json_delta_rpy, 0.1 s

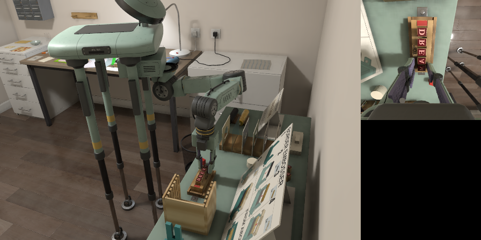R 411 -479 61, 0 0 -100, -94 33 0, 30. Base. Camera 405 -1345 760, -8 86 -50, 100 5 -6

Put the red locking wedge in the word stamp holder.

{"arm": {"position": {"x": 0.1, "y": 0.1, "z": 5.9}, "grip": 0.30}}
